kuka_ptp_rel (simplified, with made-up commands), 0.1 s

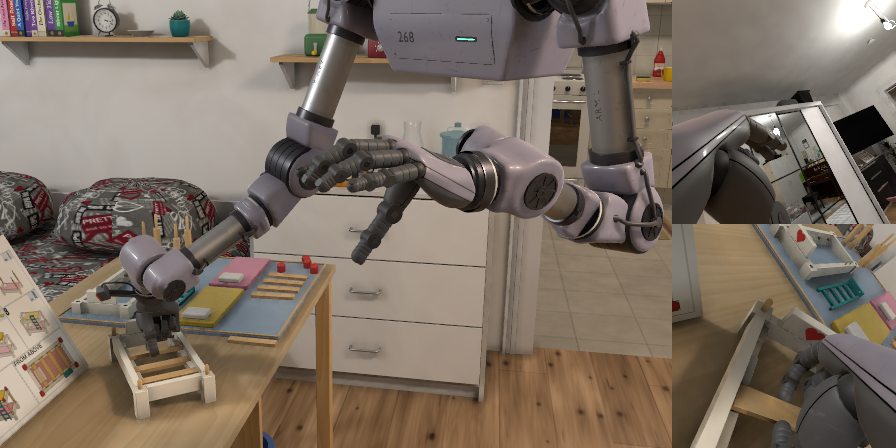R joints 12 10 51 -12 -77 118, 376 -431 37, 4 22 -97, -46 -86 -21, 8, tips 15 29 108, 22 60 109, 5 44 65, -12 42 58, -27 39 53. L joints -17 7 136 22 -26 -4, 476 232 478, 80 -27 -54, -56 -1 -83, 96, tips 15 12 123, 26 -105 124, 5 -106 125, -16 -106 122, -40 -102 103. Torso joints 659. Base. Camera 938 779 679, -62 -73 -28, -76 64 0

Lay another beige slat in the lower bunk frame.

R: PTP_REL {A1 0.84, A2 -0.84, A3 -2.17, A4 -3.01, A5 0.34, A6 1.71}
R: GRIP(0.0)
L: PTP_REL {A1 0.02, A2 0.10, A3 -0.02, A4 -0.05, A5 0.04, A6 0.12}
